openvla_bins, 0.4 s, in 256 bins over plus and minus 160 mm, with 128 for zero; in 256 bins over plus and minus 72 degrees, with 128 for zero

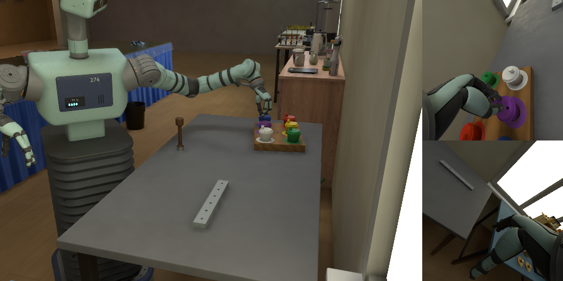R -474 42 914, 0 94 35, 88 16 -44, 81, tips 13 -10 103, 18 89 104, 3 90 105. L 224 -117 1610, 0 93 35, -67 -27 69, 3, tips 14 -28 104, 21 -44 106, 5 -45 105. Base. Camera 575, 0 -94 -35

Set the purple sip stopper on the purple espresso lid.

128 128 128 128 128 128 255 128 128 128 128 128 128 128 128 128 129 138 132 128 128 128 0 128 128 128 128 128 128 128 128 128 128 128 128
